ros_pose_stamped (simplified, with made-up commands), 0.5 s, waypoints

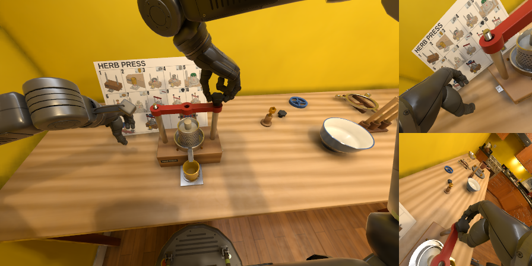R 428 -83 262, 0 -1 -100, 7 -100 1, 29, tips 14 24 124, 24 70 126, 6 68 125, -10 43 55, -22 42 51. L 418 203 143, 0 0 -100, -100 0 0, 52, tips 15 -13 125, 24 -80 126, 7 -80 125, -10 -40 66, -22 -40 60. Base. Head -5 45. Camera 103 -5 489, 65 -6 -76, -8 -100 1
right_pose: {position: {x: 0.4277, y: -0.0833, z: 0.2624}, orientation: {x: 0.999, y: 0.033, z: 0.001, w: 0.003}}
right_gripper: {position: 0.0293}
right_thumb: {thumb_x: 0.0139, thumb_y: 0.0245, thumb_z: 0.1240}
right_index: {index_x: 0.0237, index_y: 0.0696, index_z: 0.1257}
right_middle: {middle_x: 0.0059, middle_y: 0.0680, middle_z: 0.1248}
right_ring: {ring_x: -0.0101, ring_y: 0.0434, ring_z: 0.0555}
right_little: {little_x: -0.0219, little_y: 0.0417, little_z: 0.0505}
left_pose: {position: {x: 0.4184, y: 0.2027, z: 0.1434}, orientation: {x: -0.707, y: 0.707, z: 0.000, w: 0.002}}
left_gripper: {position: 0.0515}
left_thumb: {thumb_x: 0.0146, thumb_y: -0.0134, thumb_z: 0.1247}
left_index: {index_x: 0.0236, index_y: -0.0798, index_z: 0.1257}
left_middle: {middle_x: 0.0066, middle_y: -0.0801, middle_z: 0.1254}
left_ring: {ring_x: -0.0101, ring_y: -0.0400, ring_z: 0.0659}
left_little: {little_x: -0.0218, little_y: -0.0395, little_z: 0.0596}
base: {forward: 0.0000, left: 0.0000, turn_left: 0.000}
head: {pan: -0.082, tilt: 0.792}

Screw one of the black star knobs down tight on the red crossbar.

right_pose: {position: {x: 0.4319, y: -0.0833, z: 0.2621}, orientation: {x: 0.963, y: 0.270, z: 0.001, w: 0.003}}
right_gripper: {position: 0.0376}
right_thumb: {thumb_x: 0.0140, thumb_y: 0.0190, thumb_z: 0.1241}
right_index: {index_x: 0.0238, index_y: 0.0742, index_z: 0.1254}
right_middle: {middle_x: 0.0057, middle_y: 0.0731, middle_z: 0.1249}
right_ring: {ring_x: -0.0103, ring_y: 0.0437, ring_z: 0.0553}
right_little: {little_x: -0.0215, little_y: 0.0417, little_z: 0.0505}
left_pose: {position: {x: 0.4199, y: 0.2029, z: 0.1427}, orientation: {x: -0.707, y: 0.707, z: 0.000, w: 0.002}}
left_thumb: {thumb_x: 0.0147, thumb_y: -0.0135, thumb_z: 0.1247}
left_index: {index_x: 0.0236, index_y: -0.0799, index_z: 0.1257}
left_middle: {middle_x: 0.0066, middle_y: -0.0801, middle_z: 0.1253}
left_ring: {ring_x: -0.0102, ring_y: -0.0399, ring_z: 0.0659}
left_little: {little_x: -0.0219, little_y: -0.0397, little_z: 0.0591}
base: {forward: 0.0000, left: -0.0002, turn_left: 0.000}
head: {pan: -0.084, tilt: 0.792}
